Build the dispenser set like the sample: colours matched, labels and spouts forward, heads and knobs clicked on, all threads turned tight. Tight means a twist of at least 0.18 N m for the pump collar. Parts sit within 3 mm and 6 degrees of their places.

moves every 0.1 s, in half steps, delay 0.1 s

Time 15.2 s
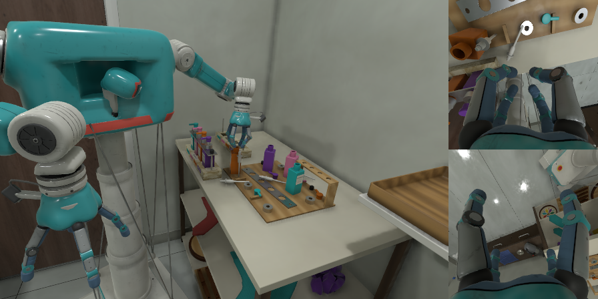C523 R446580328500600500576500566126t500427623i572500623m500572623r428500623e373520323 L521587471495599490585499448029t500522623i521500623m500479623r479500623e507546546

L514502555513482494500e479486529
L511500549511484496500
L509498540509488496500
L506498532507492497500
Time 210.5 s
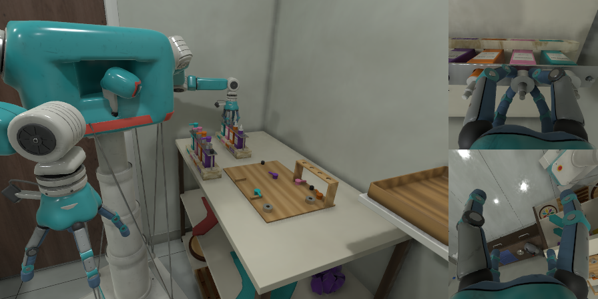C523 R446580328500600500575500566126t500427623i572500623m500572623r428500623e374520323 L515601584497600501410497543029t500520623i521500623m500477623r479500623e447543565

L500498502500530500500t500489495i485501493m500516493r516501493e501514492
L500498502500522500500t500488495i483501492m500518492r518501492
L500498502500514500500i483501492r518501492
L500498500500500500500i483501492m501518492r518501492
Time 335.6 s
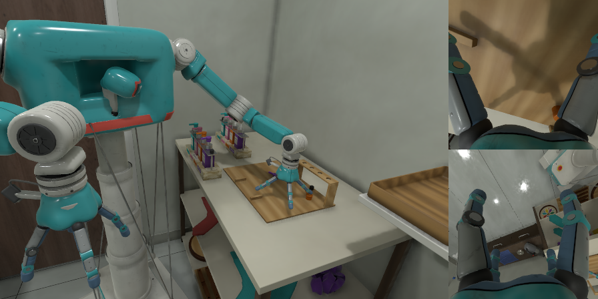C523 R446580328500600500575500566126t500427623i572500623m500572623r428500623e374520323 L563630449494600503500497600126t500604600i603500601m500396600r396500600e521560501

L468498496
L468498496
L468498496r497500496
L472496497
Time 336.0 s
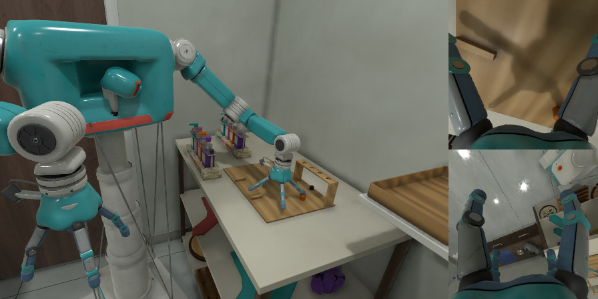C523 R446580328500600500575500566126t500427623i572500623m500572623r428500623e374520323 L556630447494600503501497600126t500604600i603500601m500396600r396500600e518562504

L480492498
L490480498
L496466499r499500498
L498452500r499500499
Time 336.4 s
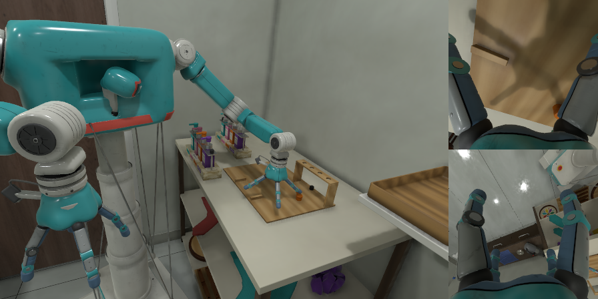C523 R446580328500600500575500566126t500427623i572500623m500572623r428500623e374520323 L553626447494600503500497600126t500604600i603500601m500396600r395500600e518561506

L500444502
L500450500
L500462500
L500478500
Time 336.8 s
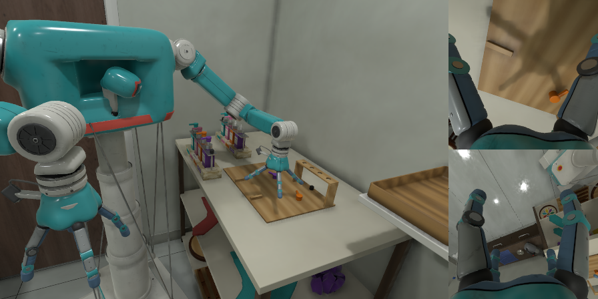C523 R446580328500600500575500566126t500427623i572500623m500572623r428500623e374520323 L553616447494600503500497600126t500604600i604500601m500396600r396500600e520559508

hold
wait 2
Lt500499501i500500499m500500501r501500500
Lt500492508i493500507m500507507r507500507
Lt500481517i482500516m500518516r518500516
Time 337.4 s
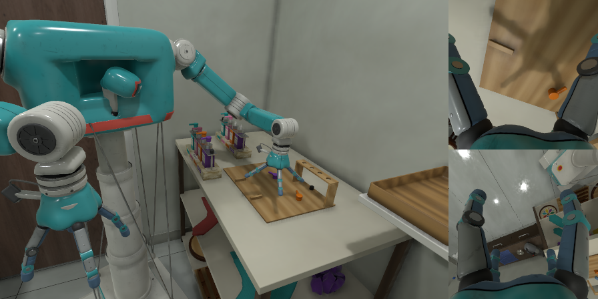C523 R446580328500600500575500566126t500427623i572500623m500572623r428500623e374520323 L553616446494600503500497600126t500604600i603500602m500397602r397500601e521558508

Lt500475519i474500519m500526519r526500519
Lt500477514i477500514m500525516r523500514
Lt500487506i486500507r515500507
hold
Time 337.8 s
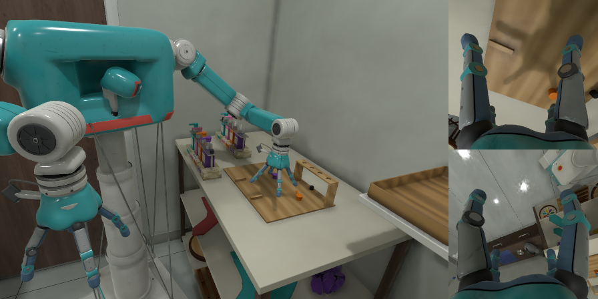C523 R446580328500600500575500566126t500427623i572500623m500572623r428500623e374520323 L553616446494600503500497600126t500575623i575500623m500422620r425500623e521558508

Li499500499r501500499
hold
Lt500507496i502500498m500501500r499500499
Lt500504498i492500503m500508503r508500503
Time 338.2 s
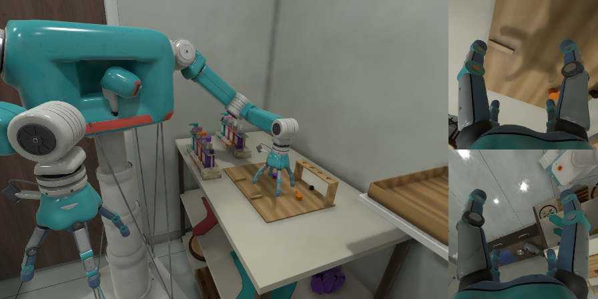C523 R446580328500600500575500566126t500427623i572500623m500572623r428500623e374520323 L553616446494600503500497600126t500573623i572500623m500427623r428500623e521558508

Lt500495502i492500503r508500503
Lt500488505m500508503r508500503
Li492500502m500508502r508500502
Lt500488504i492500502m500508502r508500502
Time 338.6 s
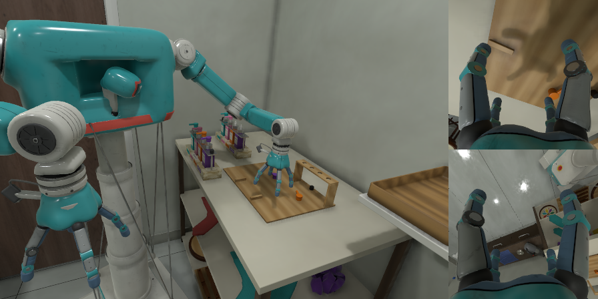C523 R446580328500600500575500566126t500427623i572500623m500572623r428500623e374520323 L553616446494600503500497600121t500569624i565500626m500434625r435500626e521558508

Lt500488503i492500502m500508502r508500502
Lt500488503i492500502m500508502r508500502
Lt500488502i492500501m500508501r508500501
Lt500490501i492500501m500508501r508500501
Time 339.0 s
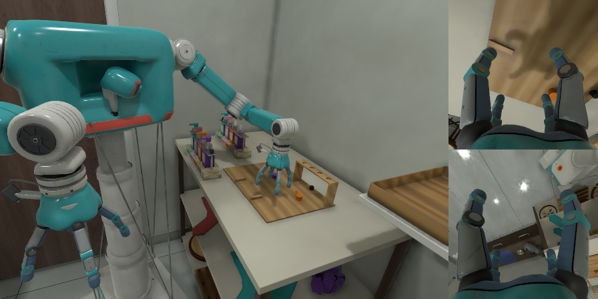C523 R446580328500600500575500566126t500427623i572500623m500572623r428500623e374520323 L553616446494600503500497600098t500555628i557500628m500443628r444500628e521558508

Lt500492501i492500501m500508501r508500501
Lt500494500i492500501m500508501r508500501
Lt500495499i492500500m500508500r507500500
L500492502500502500500i494500500m500508500r505500500
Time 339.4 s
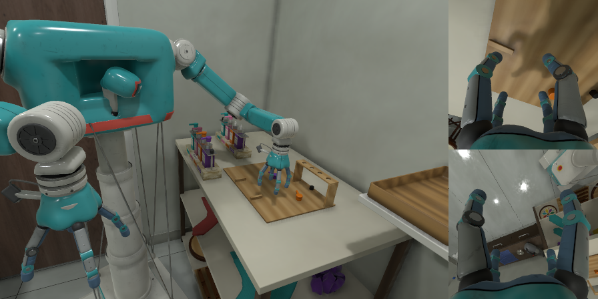C523 R446580328500600500575500566126t500427623i572500623m500572623r428500623e374520323 L553616446494600503500497600080t500545629i548500629m500452629r453500629e521558508

L502484502500504500500t500496499i495500500m500506500r504500500
L512480502500512500500t500494499i496500500m500506500r504500500
L526478501498524498500t500494499
L543484500499538496500t500494498m500503499
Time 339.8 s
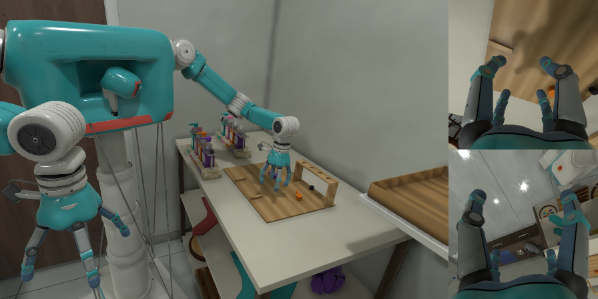C523 R446580328500600500575500566126t500427623i572500623m500572623r428500623e374520323 L555613447494600503507497600067t500539628i542500629m500459628r458500629e523556507

L557498500499552496500t500495498i498500499m500502499
L567504500499560496500t500495498m500502499r501500499
L569506500499562496500t500495498i498500499m500502499
L561512499497556495500t500495497i498500499m500503499r501500499
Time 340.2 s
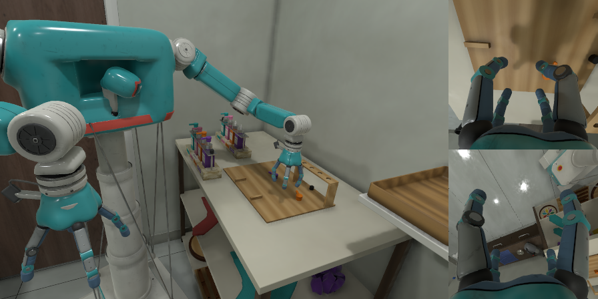C523 R446580328500600500575500566126t500427623i572500623m500572623r428500623e374520323 L569613446497600504545498589057t500533625i539500628m500462627r460500629e528550501

L549520501497546495500t500496498i497500499r502500499
L533524500499532496500i497500499m500503499r503500499
L516522501500516498500i497500499m500503499r503500499
L504514501i497500499r503500499
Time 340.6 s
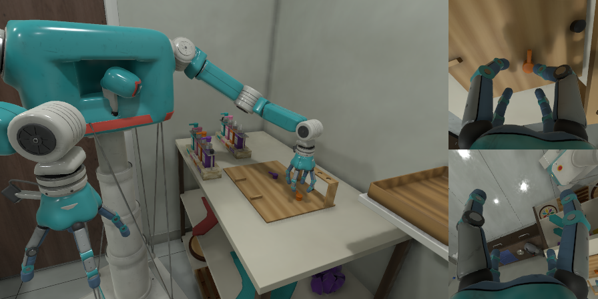C523 R446580328500600500575500566126t500427623i572500623m500572623r428500623e373520323 L578618446499600503570499571050t500528623i536500627m500465626r462500627e529549496

Li497500499m500502499r503500499
Li497500499m500502499r503500499
Lm500502499r503500499
Li498500499m500502499r503500499
L500498502t500498499i489500496m500509497r512500496
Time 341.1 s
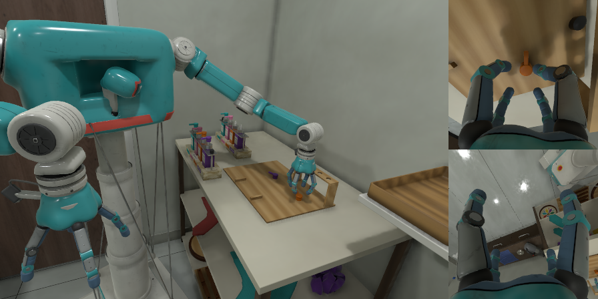C523 R446580328500600500575500566126t500427623i572500623m500572623r428500623e374520323 L578619446499600503570498571046t500528623i532500626m500469625r467500626e529549495

Lt500493498i484500494m500515495r517500494
L500498500t500498499i491500497m500507498r509500497
Lt500494498i490500496m500509496r510500496
L500504500t500502502i505500502m500495502r495500502
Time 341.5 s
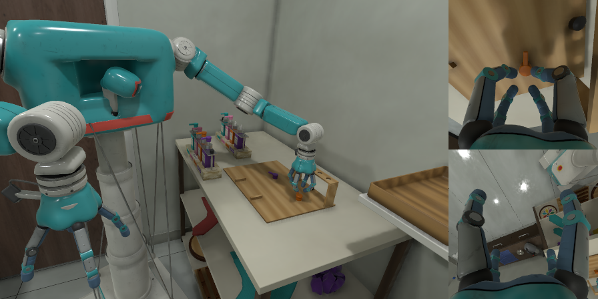C523 R446580328500600500575500566126t500427623i572500623m500572623r428500623e374520323 L579619446499600503570498571031t500524622i520500621m500479621r479500622e529549495

L502514502500502500500
L504524503
L506532503t500501500m500497501
L504532501r499500500
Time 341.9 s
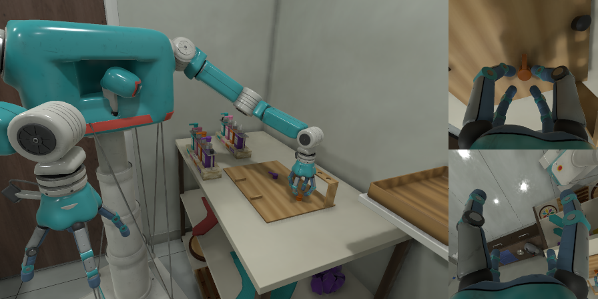C523 R446580328500600500575500566126t500427623i572500623m500572623r428500623e374520323 L580625447499600503571499570037t500526624i525500623m500475623r475500623e529551492

L502522500
L500510502
hold
hold
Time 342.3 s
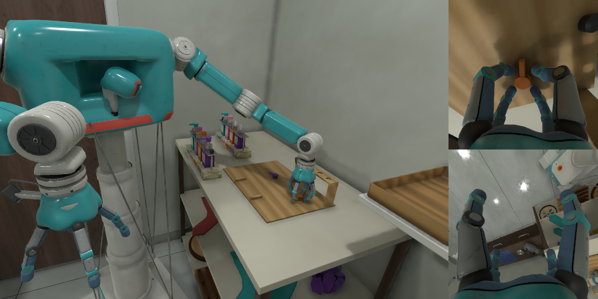C523 R446580328500600500575500566126t500427623i572500623m500572623r428500623e374520323 L580628447499600503571499570038t500526623i525500623m500475623r475500623e528551489

hold
Lt500495500i495500500m500506500r505500500
hold
Lt500495500i495500500r505500500
Lt500495500i495500500m500506500r506500500
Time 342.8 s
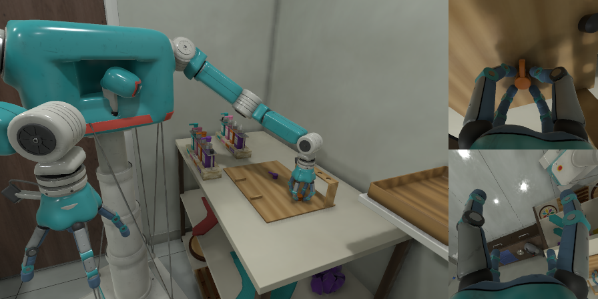C523 R446580328500600500575500566126t500427623i572500623m500572623r428500623e374520323 L580628447499600503571498570028t500521623i521500623m500479623r479500623e528551490

Lt500495500i495500500m500506500r505500500
Lt500495500i495500500m500506500r506500500
Lt500497500i494500500r506500500
Lt500497499i495500498m500506498r505500498
Lt500491495i487500493m500515492r513500493
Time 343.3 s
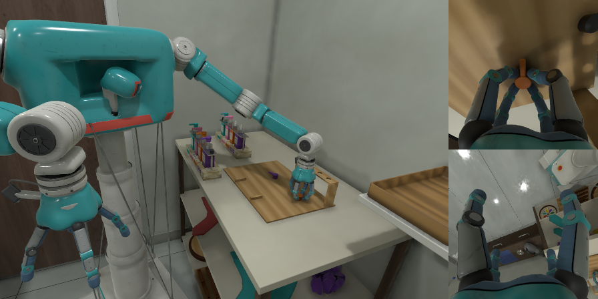C523 R446580328500600500575500566126t500427623i572500623m500572623r428500623e374520323 L580628447499600503571498570021t500518624i518500624m500483624r483500624e528551490

Lt500485492i479500487m500523486r521500487
L500490502t500484491i477500486m500524485r523500486
L498476502i478500487
L497452504
L494424509500496500500
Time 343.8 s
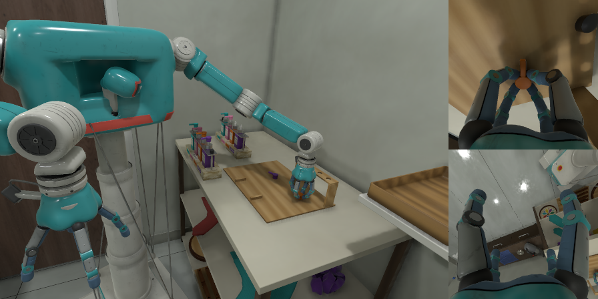C523 R446580328500600500575500566126t500427623i572500623m500572623r428500623e374520323 L580625447499600503571498570018t500516623i516500623m500484623r484500623e529550493

L487416528500488500500
L476428553500478500500
L464446575500468500500
L456458594498460502500
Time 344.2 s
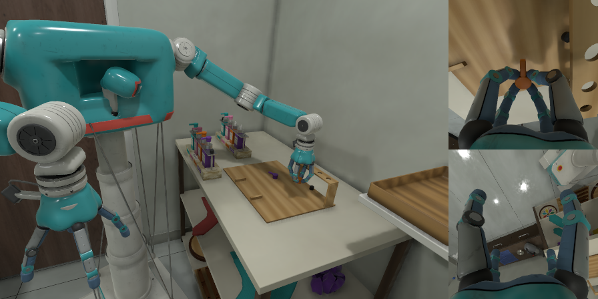C523 R446580328500600500575500566126t500427623i572500623m500572623r428500623e374520323 L576609455500600503562498579018t500516623i516500623m500484623r484500623e529546510

L453466599498456502500
L451468599500456502500
L451470599500456502500
L453470599500456502500
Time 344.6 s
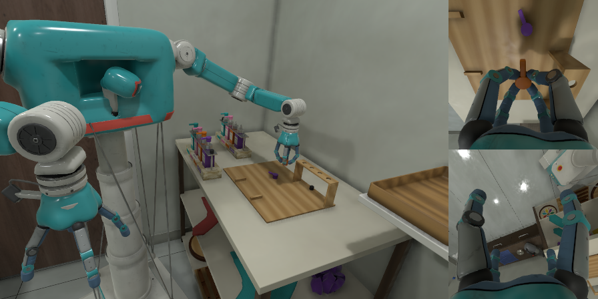C523 R446580328500600500575500566126t500427623i572500623m500572623r428500623e374520323 L566602476499600502533498595018t500516623i516500623m500484623r484500623e520540534

L453470599500456500500e445468588
L453472601500456500500e436470582
L453472601502456502500
L453470601502456502500
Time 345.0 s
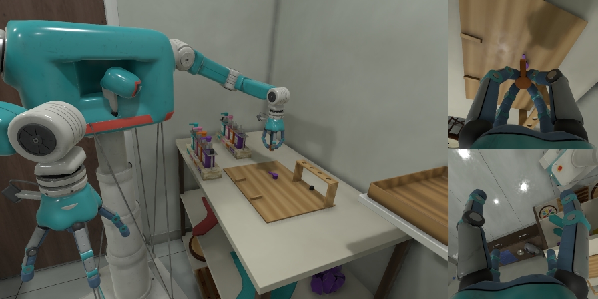C523 R446580328500600500575500566126t500427623i572500623m500572623r428500623e374519323 L556596498499600501499499600018t500516623i516500623m500484623r484500623e507533553

L453470601500456502500
L453470601500456500500
L453472601502456500500
L453472601502456500500
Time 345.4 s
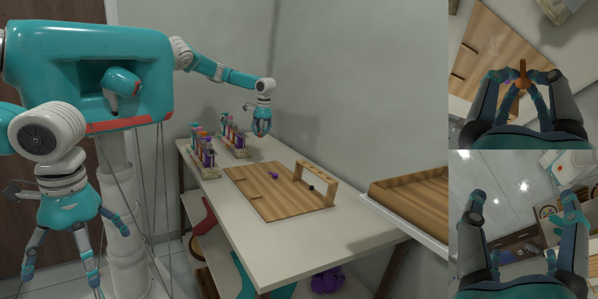C523 R446580328500600500575500566126t500427623i572500623m500572623r428500623e374520323 L545590520499600501466499594018t500516623i516500623m500484623r484500623e488528566

L455470602500456500500e408508528
L455470602500456500500e407520518
L455470600502456500500e415528507
L453470599502456502500e422522502
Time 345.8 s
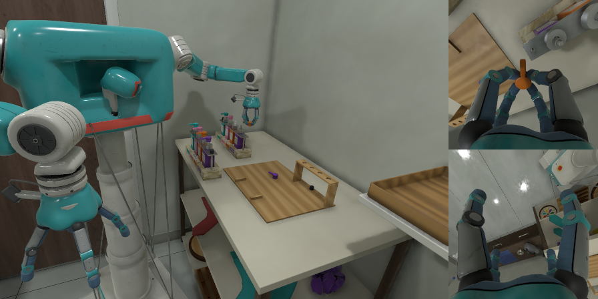C523 R446580328500600500575500566126t500427623i572500623m500572623r428500623e374520323 L535583542498600501436498577018t500516623i516500623m500484623r484500623e467531570

L453474599500456502500e430504504
L456478596502458500500e436490505
L463496581502464500500
L473522558500474500500e467516492
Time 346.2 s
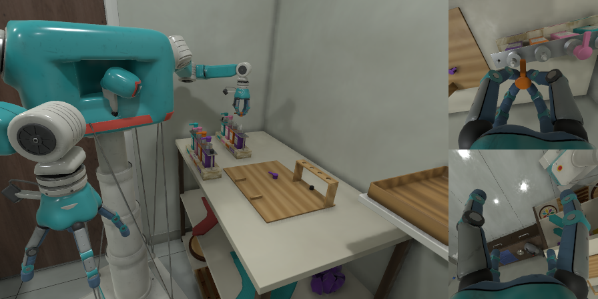C523 R446580328500600500575500566126t500427623i572500623m500572623r428500623e374520323 L525578563498600501415498552018t500516623i516500623m500484623r484500623e454531571

L486538534500486500500e482540485
L496538513e495542483
L500526502
L500510498502500500500
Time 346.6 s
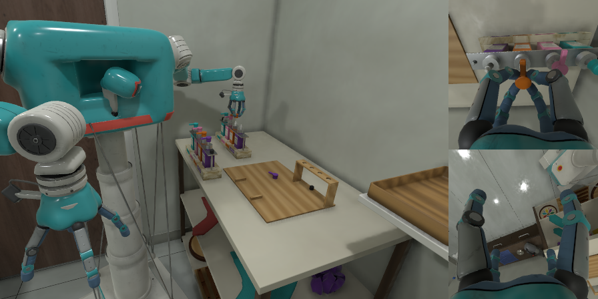C523 R446580328500600500575500566126t500427623i572500623m500572623r428500623e374520323 L522586569497600500410498544018t500516623i516500623m500484623r484500623e451538568

hold
hold
hold
hold
hold
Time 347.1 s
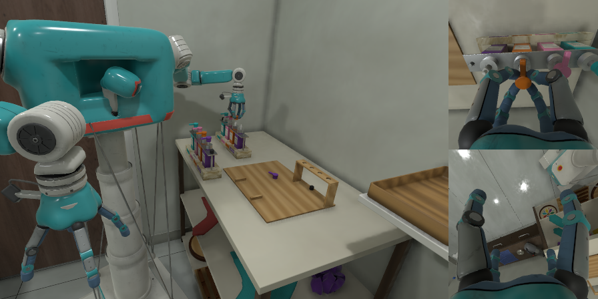C523 R446580328500600500575500566126t500427623i572500623m500572623r428500623e374520323 L522587568497600501410497544018t500516623i516500623m500484623r484500623e451538568

L500498500
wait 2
L496504497498496500500t500478486i470501479m500531477r531501478
L495510495498492500500t500474482i465501472m500536471r535501471
L496510497m500536470
L498510500t500474482r535501471
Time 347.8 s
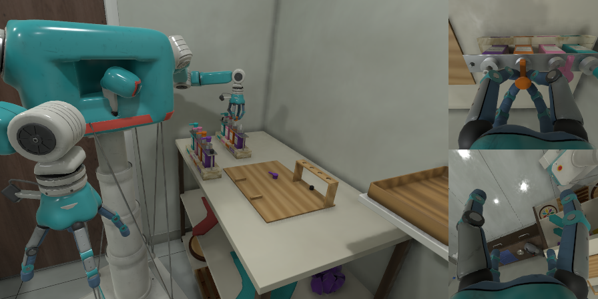C523 R446580328500600500575500566126t500427623i572500623m500572623r428500623e374520323 L522589568497600500409498541018t500516622i516500622m500485623r485500622e451540567

L500514502
L500516502
L498520500
L498526500
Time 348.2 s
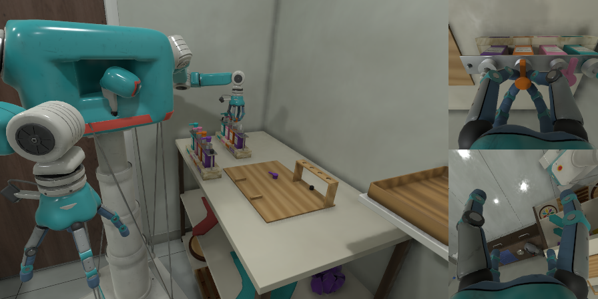C523 R446580328500600500575499566126t500427623i572500623m500572623r428500623e374520323 L522591568498600501409498541017t500516622i516500622m500485623r485500622e451541567

L500528500
L500524500
L500520500
L500514502
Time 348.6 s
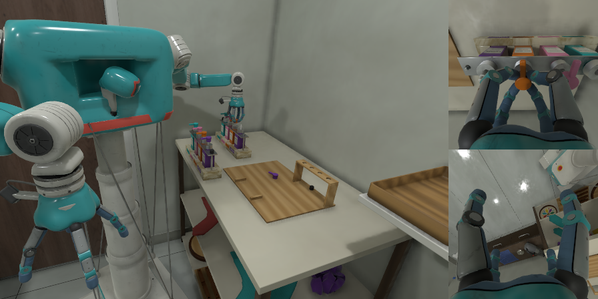C523 R445580328501600500575499566126t500427623i572500623m500572623r428500623e374520323 L522592568498600501409498541017t500516622i516500622m500485622r485500622e451541566

L500504500
L500496500
L500496500
hold
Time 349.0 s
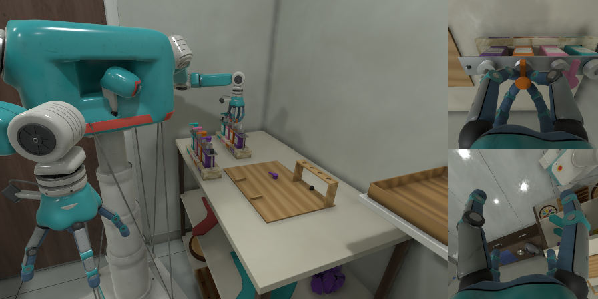C523 R446580328500600500575500566126t500427623i572500623m500572623r428500623e374520323 L522592568497600500409497541017t500516622i516500622m500485623r485500622e451541567

L498496500
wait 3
Lt500486493i480500489m500521488r520500489
Lt500500499i499500500m500501500r501500500
Lt500502500i501500500m500499500r499500500
Lt500503500i502500500m500498500r498500500
Lt500503500i503500499m500497499r497500499
Lt500505500i505500499m500493499r494500499
Li505500500r494500500
